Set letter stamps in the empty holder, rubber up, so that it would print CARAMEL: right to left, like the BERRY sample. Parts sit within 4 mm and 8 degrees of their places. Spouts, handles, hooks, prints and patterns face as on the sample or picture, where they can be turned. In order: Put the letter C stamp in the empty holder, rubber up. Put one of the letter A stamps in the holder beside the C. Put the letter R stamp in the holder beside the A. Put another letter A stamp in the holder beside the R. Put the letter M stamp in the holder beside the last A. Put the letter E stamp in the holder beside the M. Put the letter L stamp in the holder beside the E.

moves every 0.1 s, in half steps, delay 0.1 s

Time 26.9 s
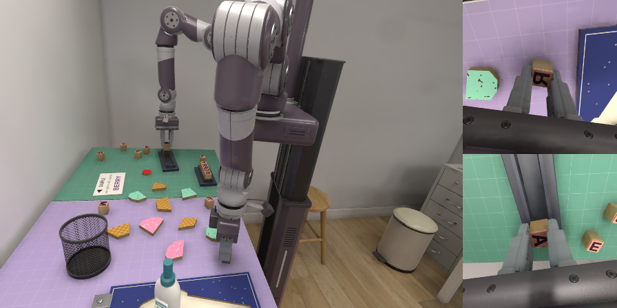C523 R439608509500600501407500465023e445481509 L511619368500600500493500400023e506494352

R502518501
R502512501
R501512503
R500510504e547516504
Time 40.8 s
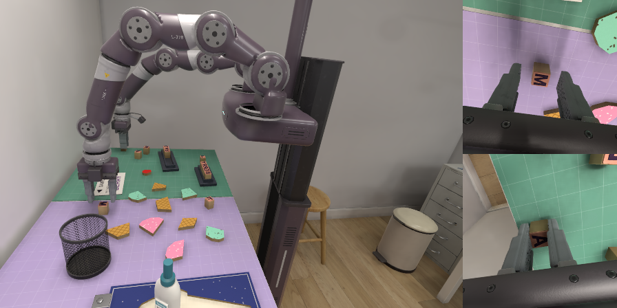C523 R387618519500600500517500401023e440515516 L416613405500600500598500520049e450494409

hold
hold
R504488502
R504474502
R504454500500504500500
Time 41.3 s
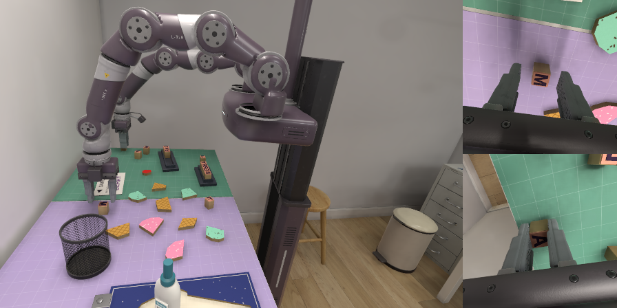C523 R387617519500600500517500401023e440514516 L416613405500600500598500520049e450494409

R512438497500510500500
R529434493500524500500
R551438490501540498500
R579450485501558498500
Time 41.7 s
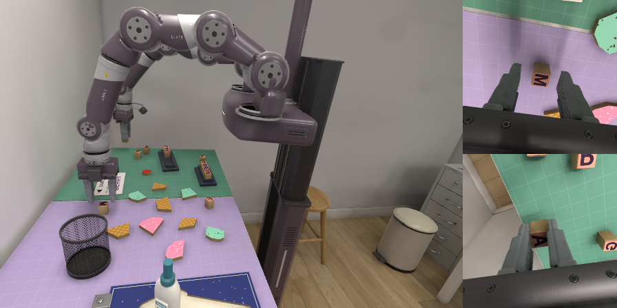C523 R391605518499600500504500400023e440500516 L416613405500600500598500520049e450494409

R601464480499572497500
R614478477499578497500
R619488475499578497500
R619498475499580497500
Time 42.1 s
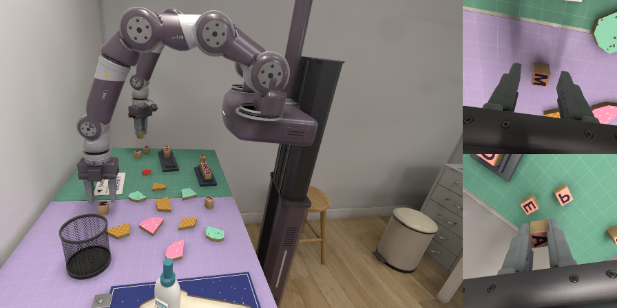C523 R412598514499600500453500411023e445481514 L416613405500600500598500520049e450494409

R614504477499578497500
R599506481501572498500
R576506486501560498500
R553506489498542499500
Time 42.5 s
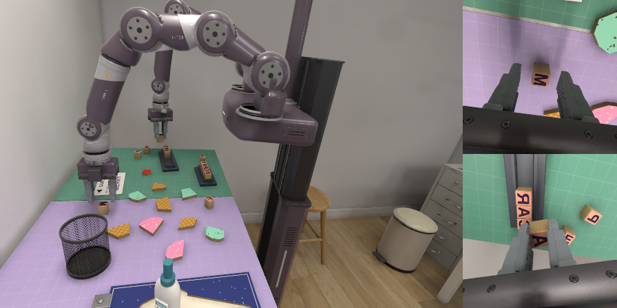C523 R433599509500600500414500449023e449474510 L416613405500600500598500520049e450495409

R534506493498526499500
R516502498500512500500
hold
hold
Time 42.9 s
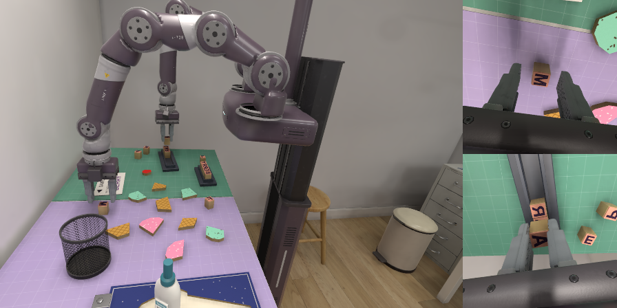C523 R439600508500600499407500464023e450474509 L416613405500600500598500520049e450495409

hold
hold
hold
R504500502
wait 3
R507500490 L503502497
R511502481 L506508496
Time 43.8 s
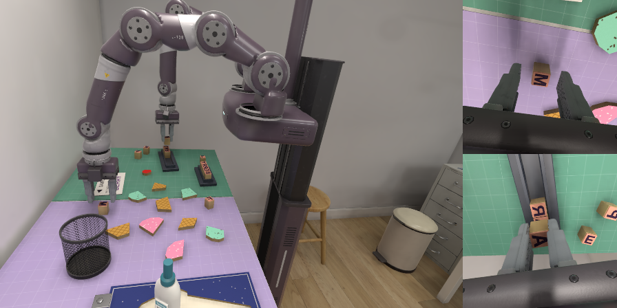C523 R439600508500600499407500464023e450474509 L416613405500600500598500520049e450495409

R516504470 L506516496
R516508464 L506520496500498500500
R516518465498500499500 L503518497
R510526474 L503512499500500500460
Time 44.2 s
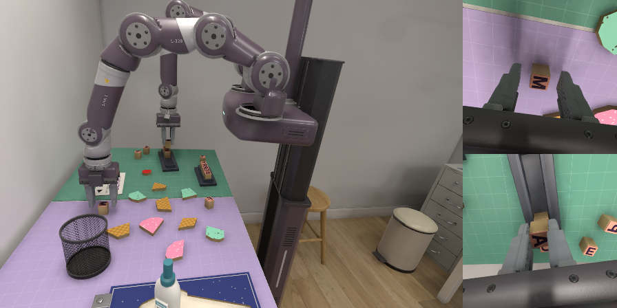C523 R442602502500600500407500464023e451475503 L417616404500600500598500521049e450497408

R507534485 L502504501500500500460
R504536495 L502500501500500500460
R502530501 L502500501500500500490
R502522501 L502500501499500502490
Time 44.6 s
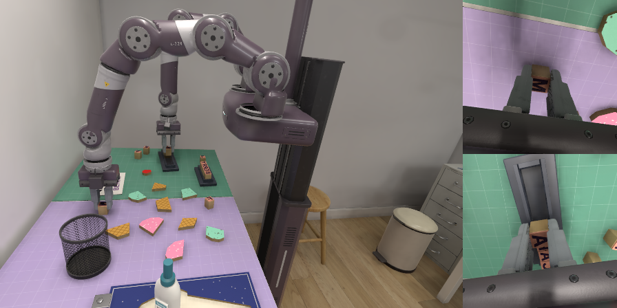C523 R443610499501600499407500464023e453483501 L417618404500600500598500521023e450499408

R502516501 L502500501499500502490
R502512501
R501510503
R500508504
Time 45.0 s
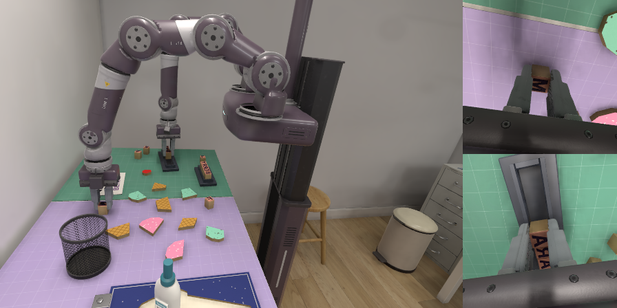C523 R443614499500600499407500464023e453487501 L417618404500600500598500521023e450499408

R500506504
R502506505
hold
hold
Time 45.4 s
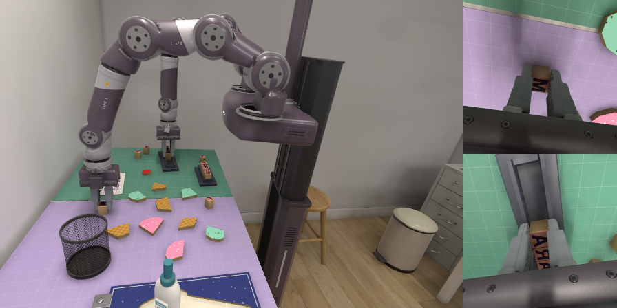C523 R442615499500600499407500464023e453489502 L417618404500600500598500521023e450499408

R502500501500500500526
hold
hold
hold
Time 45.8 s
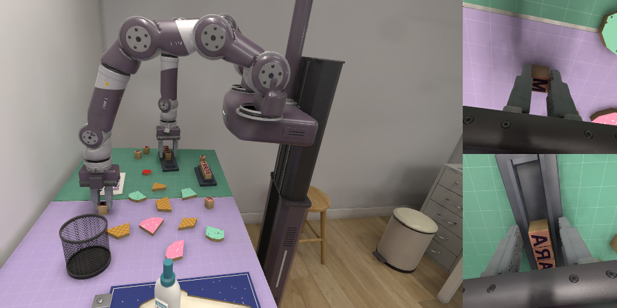C523 R442615500500600499407500464049e453489502 L417618404500600499598500521023e450499408

L502498501
R502490501 L502488501
R502480501 L501476503
R503466503500498500500 L502454505500506500500
R504460511500494500500 L507440514501514498500
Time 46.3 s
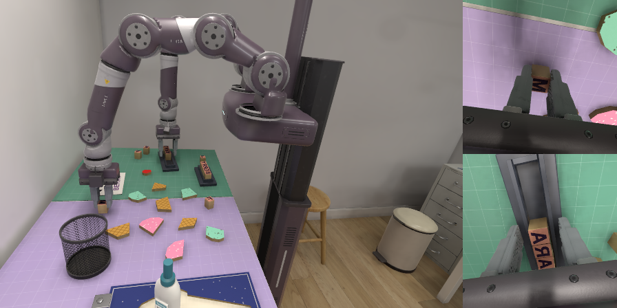C523 R442613500501600499407500464049e453487502 L417616404499600500598501521023e450497408

R503460528500484500500 L511436534501530498500
R503468552500470500500 L517444556500548500500
R502474578500454500500 L521456575500564500500
R503478600500442500500 L524470588501576498500
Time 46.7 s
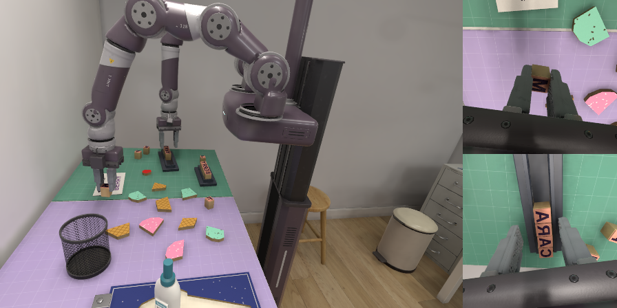C523 R442605505500600499412500453049e453479507 L419603410499600500600501500023e453485413

R504484612500434500500 L525482595501582498500
R504490614499432502500 L525488595501584498500
R503496609499432502500 L526494593501582498500
R501500606502432501500 L526496593503582499500
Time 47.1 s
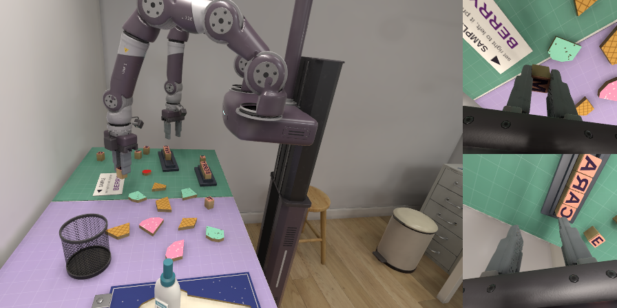C523 R442602528500600499442500418049e455476525 L424599430500600499583500445023e456480426

R504504589502438501500 L526496593503582499500
R502504573502448501500 L526496593503584499500
R500502548502464501500 L524498592503584499500
R500502529502478501500 L526500593502584501500
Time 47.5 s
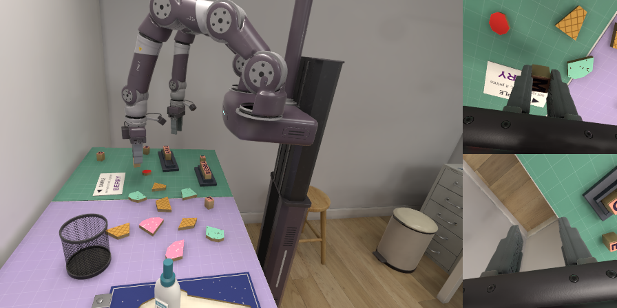C523 R442602547500600499483499401049e458477540 L429598450500600499537500407023e459479440

R501500512502490501500 L527500591502582501500
L524500592501582498500
R503498499 L524502592501582498500
R503500499500500500500 L524504592503582499500
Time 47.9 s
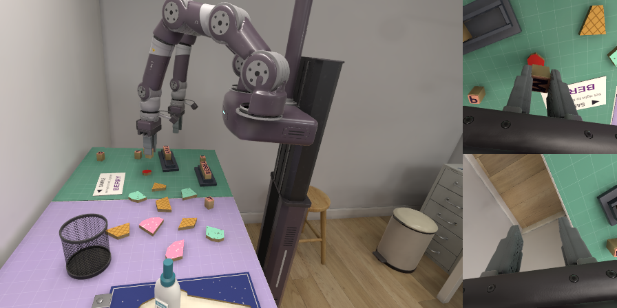C523 R442603551500600500494500400049e459478543 L434598470500600499476499403023e464481453

L524504592503582499500
L525506590502580501500
L524508583502574501500
R502496496 L522506573503564499500
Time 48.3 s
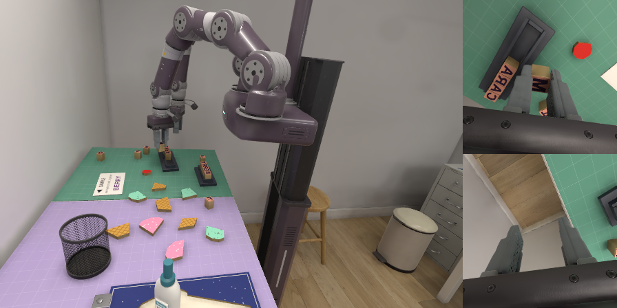C523 R442603552500600500494500400049e459478543 L438599487500600500430500428023e470485464

L515504550503544499500
L508502530502526501500
L505502513500512500500
hold
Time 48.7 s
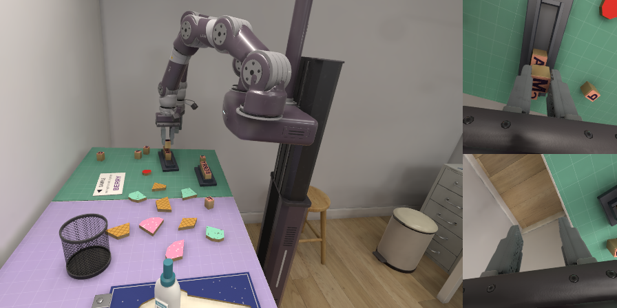C523 R442603551500600500494500400049e459478543 L442601502500600500407500464023e473489471

L503498499
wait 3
R502498496
hold
hold
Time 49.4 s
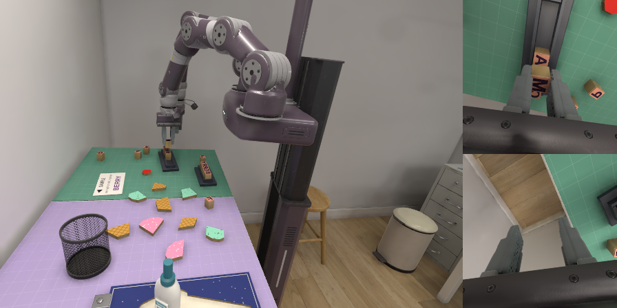C523 R442603551500600500494500400049e459478543 L442601503500600500406500465023e473490471

hold
L505498489
L509500480
L512504468
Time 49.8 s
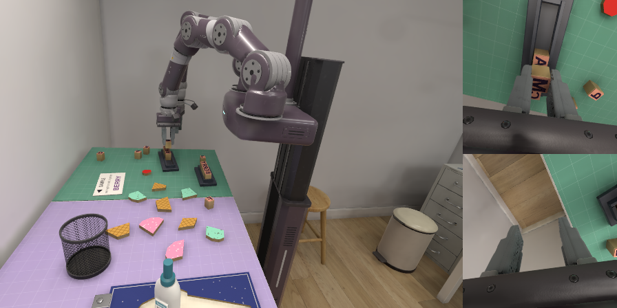C523 R442603551500600500494500400049e459478543 L442601501500600500406500465023e473489471

L515508463
L512518468
L510528478
L506534487
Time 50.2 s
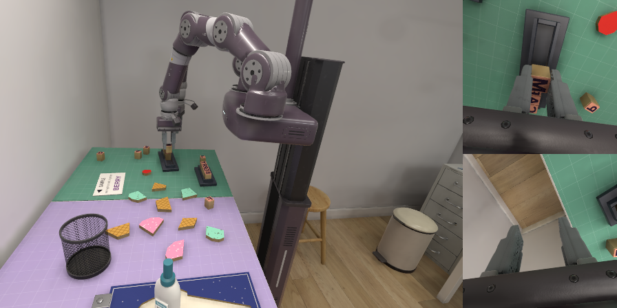C523 R442603551500600500494500400049e459478543 L445604495500600500406500465023e472488469

L502532495
L503526497
L503518499
L503514499502498501500
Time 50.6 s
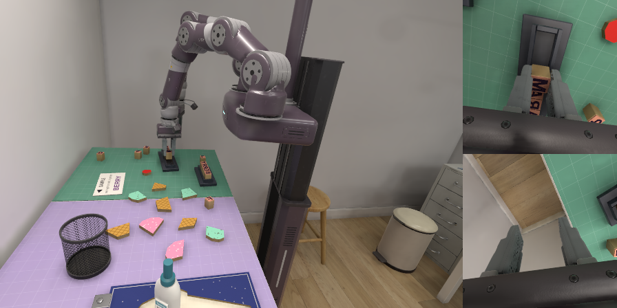C523 R442603551500600500494500400049e459478543 L445611494500600500406500465023e471493469

L501510498
L500508500
L501508503
L501506503
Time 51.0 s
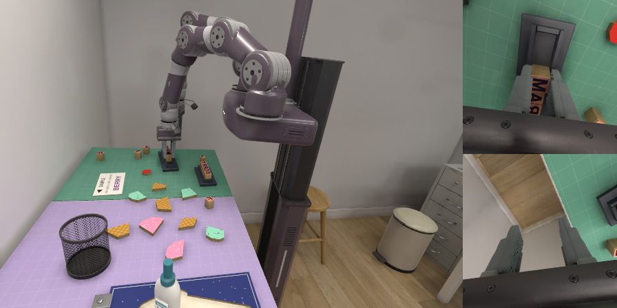C523 R442603551500600500494500400049e459478543 L445613494500600500407500464023e471496470

L501504503
hold
hold
hold
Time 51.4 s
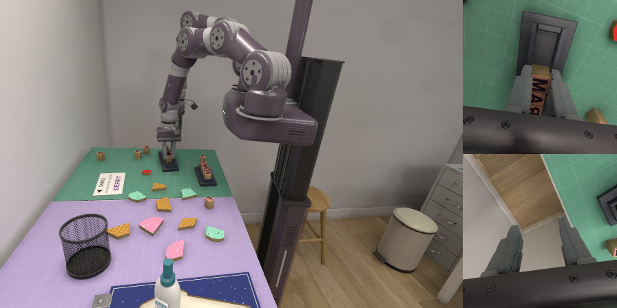C523 R442603551500600500494500400049e459478543 L445614495500600500407500464023e471497470

L501500498500502500526
hold
hold
hold
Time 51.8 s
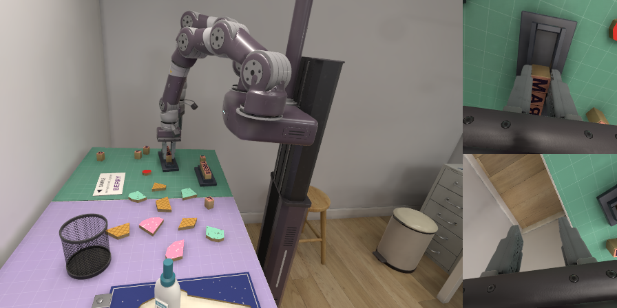C523 R442603551500600500494500400049e459478543 L445614495500600500406500465023e471497470

hold
L503500499
R502496496 L503496499
R498496490 L503486497
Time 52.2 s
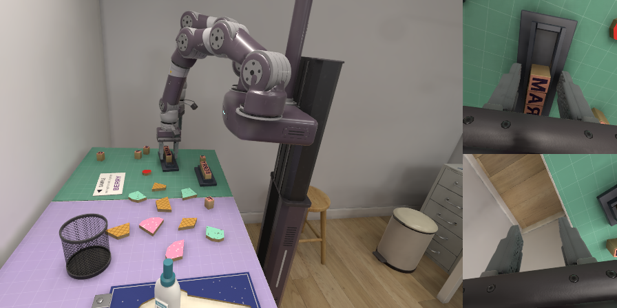C523 R442603551500600500494500400049e459478543 L444615495500600500406500465049e471498470

R490498482 L502476496
R476500470 L501466494
R463500455 L499460487
R450500440 L497464463
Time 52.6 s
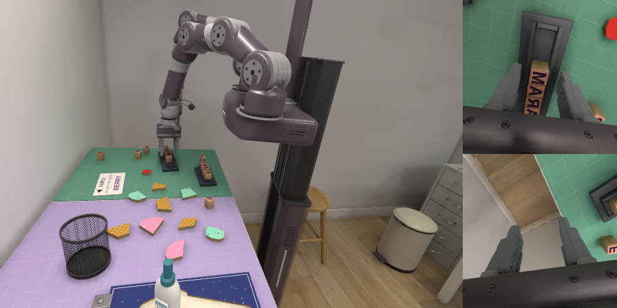C523 R438603547500600500494500400049e457478540 L444609495500600500406500465049e471494469

R439500431 L493470438
R437500426 L488474415
R438502424 L485478401
R439508426 L486484395
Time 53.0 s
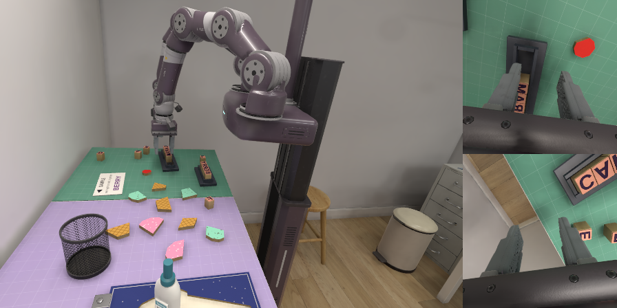C523 R425603532500600500494500400049e451481528 L442603480500600501406500465049e469485462

R442514430 L487488393
R455524445 L486490395
R467532461 L487494393
R480530476 L487498393
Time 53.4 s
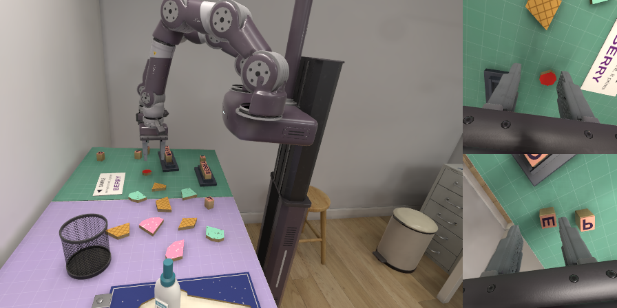C523 R414608519500600500494500400049e446488517 L438601458500600501406500465049e464480448

R492522488 L486500395
R500510496 L486504406
L491506419
L494504445
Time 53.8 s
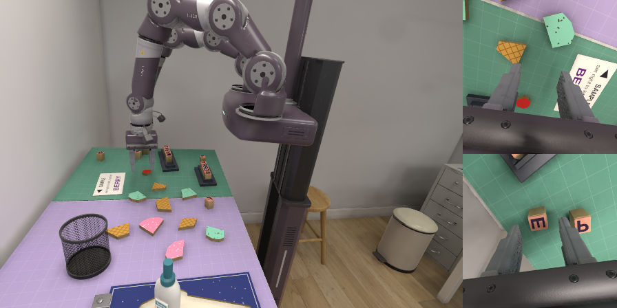C523 R411612516500600500494500400049e444493515 L435602437500600501406500465049e459479433

L498504466
L498502484
hold
hold
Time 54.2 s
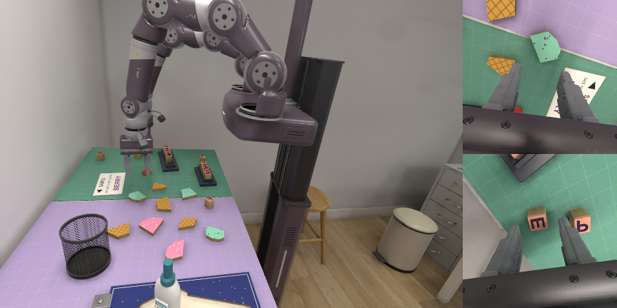C523 R411612516500600500494500400049e444493515 L434602430500600500406500465049e458480427

L503498499
hold
R502504501
R502512501
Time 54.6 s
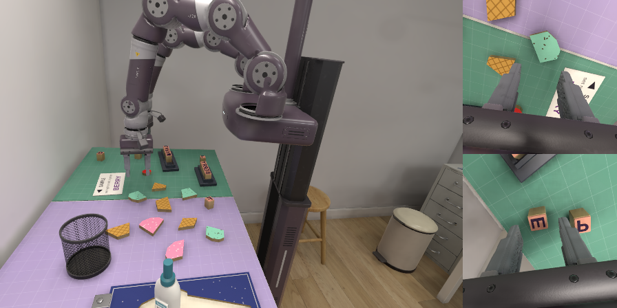C523 R411612517500600500494500400049e444493515 L434602430500600500406500465049e458479427

R502518501
R502520501500498500500
R503518499
R503514499
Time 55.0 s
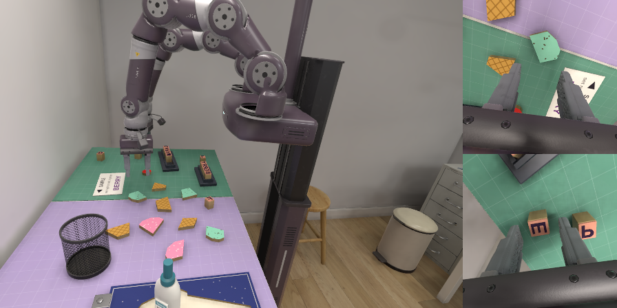C523 R411616517500600499495500400049e444497515 L434602430500600500406500465049e458479427

R503508499
hold
hold
R503498499500500500460
R503498499500500500460
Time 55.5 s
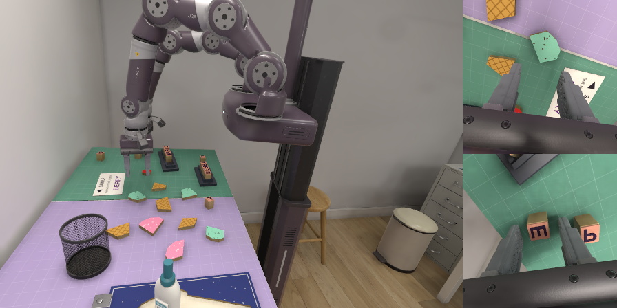C523 R411618517500600500495500400049e443499515 L434602430500600500406500465049e458479427

R502498501502500501460
R502498501502500501476
R503498499500500500500
hold
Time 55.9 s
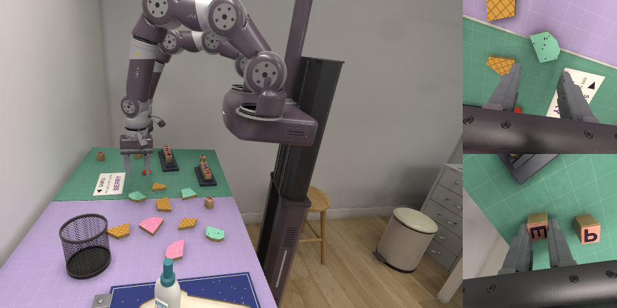C523 R411618517500600500495500400023e443499515 L434602430500600500406500465049e458479427

hold
R503488499
R503474499
R503458497500496500500
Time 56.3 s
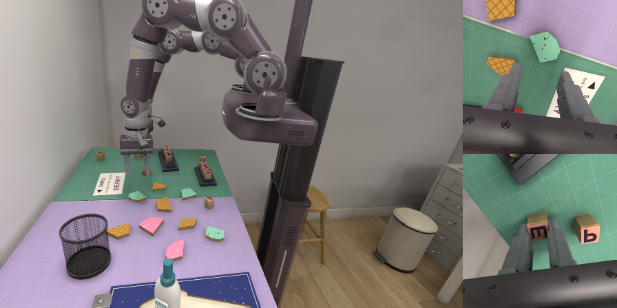C523 R411617517500600500495500400023e444498515 L434602430500600500406500465049e458479427

R506446496500490500500e507478499 Le489500500
R516442490501474498500
R523444482500456500500
R534456474500440500500
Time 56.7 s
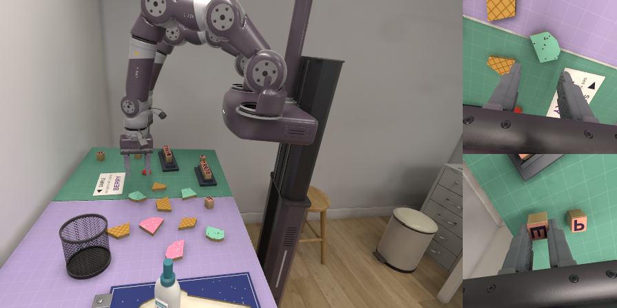C523 R413607516500600500504500400023e447489514 L434602430500600500406500465049e457479427

R543468467499428497500
R550480463499422497500
R549488460501420498500
R550494461500420500500
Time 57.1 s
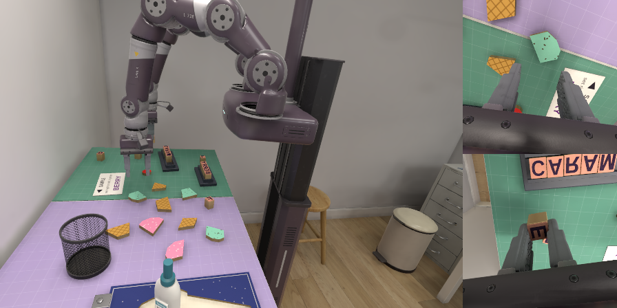C523 R421600509500600500552500415023e451480510 L434602430500600500406500465049e457479427

R550498461500420500500
R550500461500420500500
R550502461501420498500
R550504461499422497500
